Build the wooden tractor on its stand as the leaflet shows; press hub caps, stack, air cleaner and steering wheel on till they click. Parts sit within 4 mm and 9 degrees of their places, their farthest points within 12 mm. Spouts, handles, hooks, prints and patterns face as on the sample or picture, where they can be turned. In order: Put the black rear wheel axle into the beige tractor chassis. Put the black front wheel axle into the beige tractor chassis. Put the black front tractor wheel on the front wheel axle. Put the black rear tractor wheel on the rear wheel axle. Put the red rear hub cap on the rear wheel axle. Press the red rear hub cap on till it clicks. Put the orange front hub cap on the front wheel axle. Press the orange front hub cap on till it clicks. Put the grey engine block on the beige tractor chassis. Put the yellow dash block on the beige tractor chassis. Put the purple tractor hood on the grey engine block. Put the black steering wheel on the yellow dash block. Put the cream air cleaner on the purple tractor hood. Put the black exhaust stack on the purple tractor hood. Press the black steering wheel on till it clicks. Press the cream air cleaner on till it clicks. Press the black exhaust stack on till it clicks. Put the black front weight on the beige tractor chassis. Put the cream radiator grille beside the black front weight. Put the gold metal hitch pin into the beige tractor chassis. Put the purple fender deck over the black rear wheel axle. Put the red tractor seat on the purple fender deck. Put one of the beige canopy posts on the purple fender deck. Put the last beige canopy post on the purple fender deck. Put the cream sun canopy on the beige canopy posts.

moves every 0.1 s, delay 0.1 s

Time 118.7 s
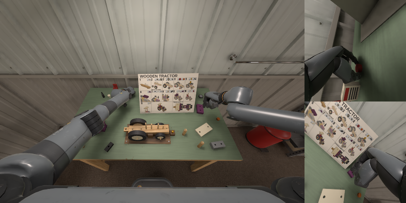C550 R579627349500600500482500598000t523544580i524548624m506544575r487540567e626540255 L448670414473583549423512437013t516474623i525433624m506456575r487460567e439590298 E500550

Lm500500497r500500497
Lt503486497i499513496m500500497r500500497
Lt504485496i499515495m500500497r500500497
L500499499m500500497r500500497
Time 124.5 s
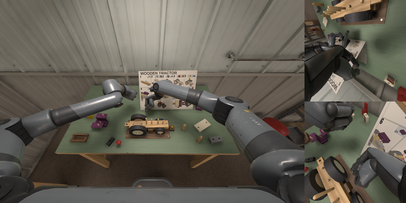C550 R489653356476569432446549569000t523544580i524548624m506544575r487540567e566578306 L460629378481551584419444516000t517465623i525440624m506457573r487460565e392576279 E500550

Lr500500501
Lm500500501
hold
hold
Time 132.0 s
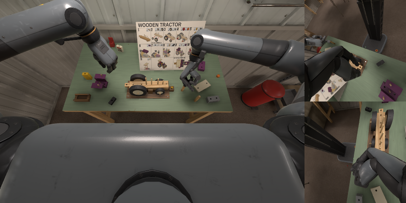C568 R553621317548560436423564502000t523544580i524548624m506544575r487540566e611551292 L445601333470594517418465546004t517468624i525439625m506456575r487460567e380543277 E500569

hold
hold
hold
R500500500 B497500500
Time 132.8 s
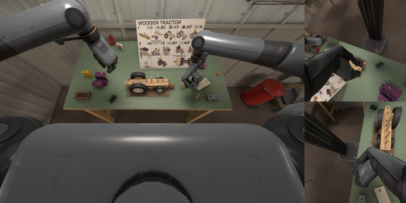C569 R554622315550558436423564499000t523544580i524548624m506544575r487540566e612551289 L445602333470594517418466546004t517468624i525439625m506456575r487460567e380543275 E500569

B447500500
B440500500
B436500500
B434500500
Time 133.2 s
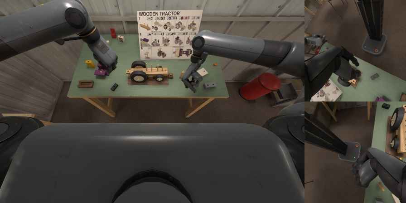C568 R554622315550559436423564499000t523544580i524548624m506544575r487540566e612551295 L445601333470594517418465546004t517468624i525439625m506456575r487460567e380543280 E500569

B434500499
B437500499
B443500500
B450500500
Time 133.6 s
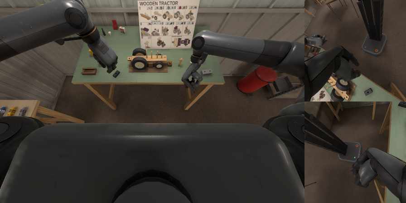C568 R554621316550559436423564499000t523544580i524548624m506544575r487540566e612551292 L445601334470594517418465546004t517468624i525439625m506456575r487460567e380543278 E500569

L500501503 B459500500
B469500500
B481500500
B492500499
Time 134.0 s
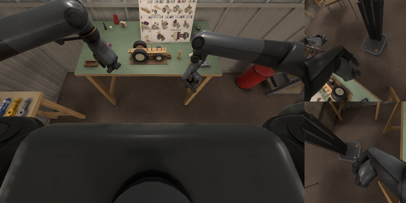C568 R554621316550559436423564499000t523544580i524548624m506544575r487540566e612551293 L445601334470594518418465546004t517468624i525439625m506456575r487460567e380543279 E500569

B495500493
B490500481
R501500500 B482501466
L502498495500500500500 B475501453
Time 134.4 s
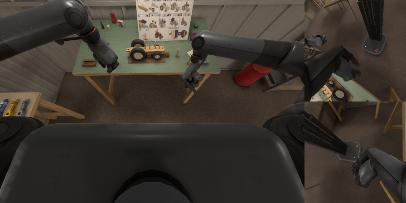C569 R555622315550558436423564499000t523544580i524548624m506544575r487540566e612551291 L445602333470594517418466546004t517468624i525439625m506456575r487460567e380543274 E500569

L503497494 B469502444
R502499496 B464502437
L501499500 B460503430
B457503426
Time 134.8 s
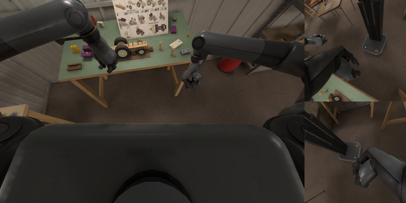C568 R554622315550559436423564499000t523544580i524548624m506544575r487540566e610551296 L445601333470594517418466546004t517468624i525439625m506456575r487460567e378544276 E500569

B456503423
L500499498 B456503425
B457503426
B460503430
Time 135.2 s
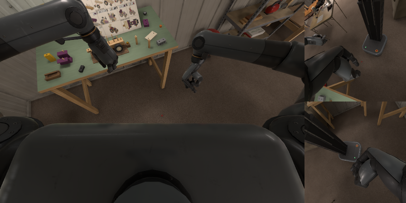C568 R554622315549559436423564499000t523544580i524548624m506544575r487540566e612551291 L445601334470594517418466546004t517468624i525439625m506456575r487460567e380544277 E500569

B465503438
B469502447
B475502459
L498501501 B481501470
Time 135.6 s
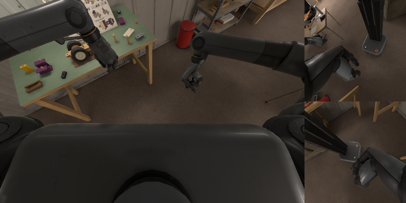C568 R555622315549559436423564499000t523544580i524548624m506544575r487540566e611551294 L445601334470594517418466546004t517468624i525439625m506456575r487460567e379544277 E500569

B489501481
R498500502 L498501501
hold
hold
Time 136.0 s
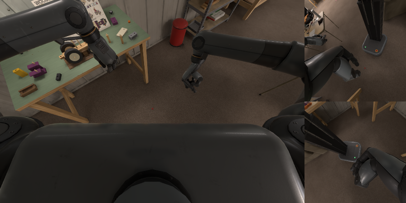C568 R554621315550559436423564499000t523544580i524548624m506544575r487540566e612551291 L445601333470594517418466546004t517468624i525439625m506456575r487460567e380543277 E500569

hold
hold
B500500500
R500501499 L500501499
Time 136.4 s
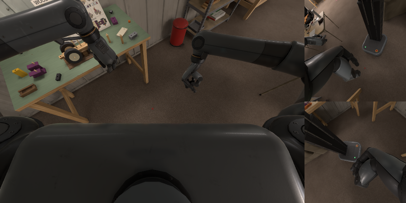C568 R554621315550559436423564499000t523544580i524548624m506544575r487540566e612551291 L445601333470594517418466546004t517468624i525439625m506456575r487460567e380543277 E500569

R500504501e500504500 L500504501e500504500
R499507501e500507500 L500507501e500507500
R500510500e500511500 L500510500e500511500
R500513499e500514500 L500513499e500514500
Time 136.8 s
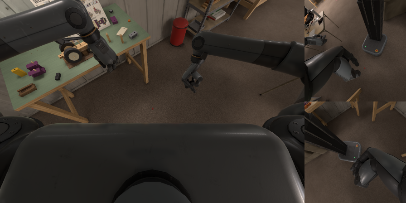C568 R554622315550559436423564499000t523544580i524548624m506544575r487540566e612550291 L445602333470594517418466546004t517468624i525439625m506456575r487460567e380543276 E500569

R500517499e500518500 L500517499e500518500
R500520500e500520500 L500520500e500520500
R500523501e500522500 L500523501e500522500
R500526500e500523500 L500526501e500524501
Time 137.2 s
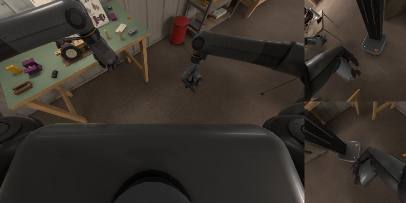C568 R554622315550559436423564499000t523544580i524548624m506544575r487540566e612551291 L445602333470594517418466546004t517468624i525439625m506456575r487460567e380544277 E500569

R500526500e499524500 L500526500e499524500
R500521500e500520500 L500521499e500519500
R500520500e500519500 L500520499e500519500
R500519500e500519500 L500519500e500519500
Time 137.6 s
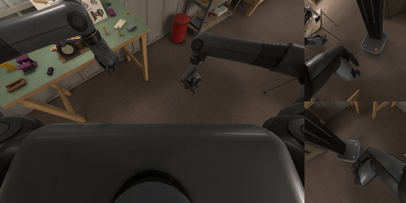C568 R554623315550559436423564499000t523544580i524548624m506544575r487540566e612552291 L445603333470594517418466546004t517468624i525439625m506456575r487460567e380544277 E500569

R500518500e500519500 L500518500e500519500
R500518500e500519500 L500519500e500519500
R501519500e500519500 L500519500e500520500
R500519500e500519500 L500519500e500519500
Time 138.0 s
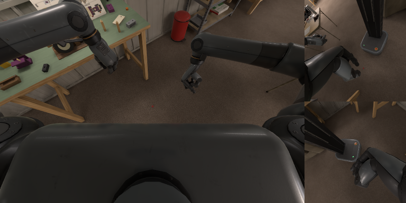C568 R554623315550559436423564499000t523544580i524548624m506544575r487540566e612551291 L445604333470594517418466546004t517468624i525439625m506456575r487460567e380543277 E500569

R500519500e500519500 L500519500e500519500
R500519500e500519500 L500519500e500519500
R500517500e501518500 L500517500e500518500
R500519500e501520500 L500519500e500520500
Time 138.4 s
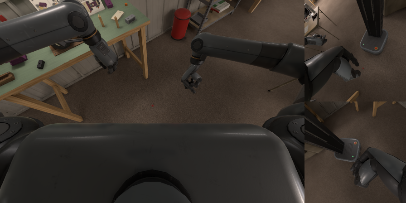C568 R554624315550559436423564499000t523544580i524548624m506544575r487540566e612551291 L445604333470594517418466546004t517468624i525439625m506456575r487460567e380543277 E500569

R500522499e500523500 L500522499e500522500
R500524499e500524500 L500524499e500524500
R500524500e500523500 L500523500e500524500
R500522500e500522500 L500522500e500522500
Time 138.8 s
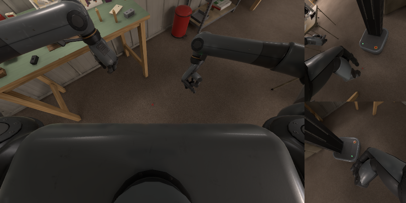C568 R554623315550559436423564499000t523544580i524548624m506544575r487540566e612550291 L445603333470594517418466546004t517468624i525439625m506456575r487460567e380543277 E500569

R500521500e500522500 L500522500e500521500
R500522500e500522500 L500522500e500522500
R500522500e500522500 L500521500e500522500
R500522500e500522500 L500522500e500522500
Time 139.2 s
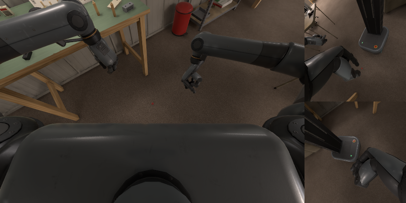C568 R554623315550559436423564499000t523544580i524548624m506544575r487540566e612550291 L445603333470594517418466546004t517468624i525439625m506456575r487460567e380543277 E500569

R500522500e500522500 L500522500e500522500
R500522500e500522500 L500522500e500522500
R500520500e500521500 L500520500e500521500
R500520500e500521500 L500520500e500521500
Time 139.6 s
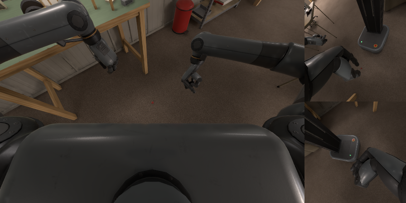C568 R554623315550559436423564499000t523544580i524548624m506544575r487540566e612552291 L445603333470594517418466546004t517468624i525439625m506456575r487460567e380544277 E500569

R500521500e500521500 L500521500e500521500
R500521500e500521500 L500521500e500521500
R500521500e500521500 L500522500e500521500
R500521500e500521500 L500521499e500521500
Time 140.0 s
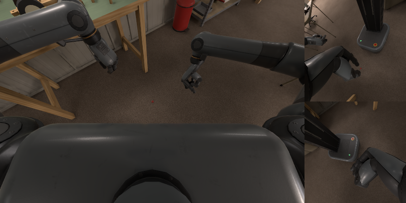C568 R554623315550559436423564499000t523544580i524548624m506544575r487540566e612552291 L445603333470594517418466546004t517468624i525439625m506456575r487460567e380544277 E500569

R500521499e500521500 L500521499e500522500
R500521499e500521500 L500521500e500522500
R500520500e500521500 L500521500e500521500
R500520500e500521500 L500520500e500520500
